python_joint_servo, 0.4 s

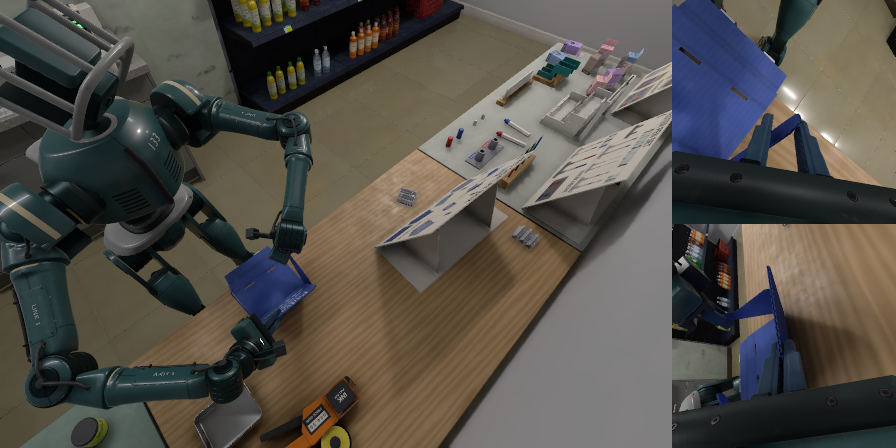R joints 67 37 -71 73 -54 69 -34, 525 -83 87, -13 82 -55, 78 -26 -57, 3. L joints 90 16 -97 79 -73 106 -105, 421 88 91, -42 22 -88, -13 95 30, 26. Torso joints 390. Base. Camera 792 -231 866, -29 49 -82, 87 50 -2
right.servo_j([1.161, 0.649, -1.248, 1.272, -0.947, 1.203, -0.602])
right.gripper.move(0.003)
left.servo_j([1.562, 0.284, -1.694, 1.377, -1.271, 1.854, -1.830])
left.gripper.move(0.026)
torso.move(0.390)
base.move(0.000, 0.000, 0.000)

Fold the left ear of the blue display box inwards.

right.servo_j([1.161, 0.649, -1.248, 1.272, -0.946, 1.203, -0.602])
right.gripper.move(0.000)
left.servo_j([1.626, 0.239, -1.805, 1.336, -1.193, 1.805, -1.709])
left.gripper.move(0.007)
